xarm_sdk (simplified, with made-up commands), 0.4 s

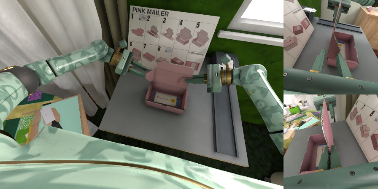R 482 -111 931, 2 90 -43, 100 -1 4, 4. L 488 96 921, 1 -91 -41, -100 1 -3, 29. Base. Camera 114 16 1376, 48 11 -87, 23 -97 0
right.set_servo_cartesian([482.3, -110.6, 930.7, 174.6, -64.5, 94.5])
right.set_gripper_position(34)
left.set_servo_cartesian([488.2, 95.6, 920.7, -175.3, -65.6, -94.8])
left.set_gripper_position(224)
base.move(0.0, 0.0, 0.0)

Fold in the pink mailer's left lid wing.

right.set_servo_cartesian([481.5, -105.0, 929.6, 174.2, -64.7, 95.3])
right.set_gripper_position(0)
left.set_servo_cartesian([478.8, 67.2, 918.7, -175.7, -65.7, -94.6])
left.set_gripper_position(357)
